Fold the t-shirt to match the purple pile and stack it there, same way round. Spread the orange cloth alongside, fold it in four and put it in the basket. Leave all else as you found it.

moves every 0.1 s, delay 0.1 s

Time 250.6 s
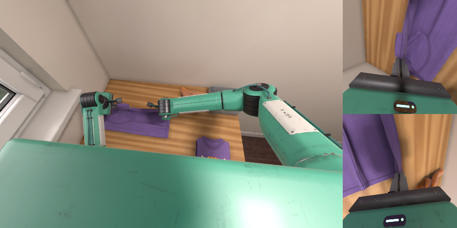C560 R498680358505590544509456589003e580596319 L419665358505588548491548413004e430651244 E506560

R500502494506500500500 L500511482507500499500
R500503495507500500500 L499512483507500499500
R501504495507500499500 L499513484507500499500
R500503495507500499500 L499514486508500500500
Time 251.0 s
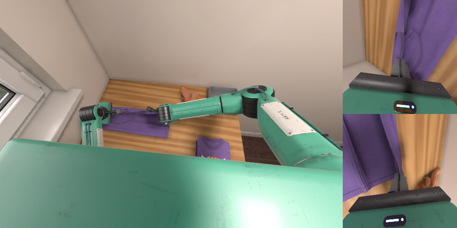C560 R498682356505585552509448585003e579598319 L418670351506582557492557418004e432650230 E506560

R500504495507500500500 L499515487508500500500e509496474
R500504496506500500500 L500516488507500499500
R500504497506500499500 L501516490507500499500
R500503498506500499500e494500501 L500515493506500500500
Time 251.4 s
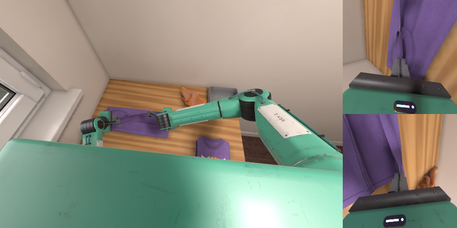C560 R498684355506580560508440580003e578600317 L418677347507575565493566425004e435648219 E506560

R501503498505500500500e494496503 L500511495505500500500
L500505497
hold
hold
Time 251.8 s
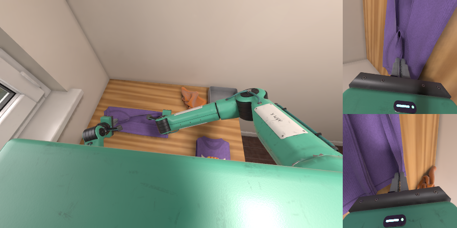C560 R498685354506577564508436576003e576599318 L418681345507571570493570429004e435647216 E506560

hold
L500499499
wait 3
R500500498499500500500 L502500497498500500500
R500501497497500500510 L502501496496500500505
R501500496495500500505 L502500496495500500500
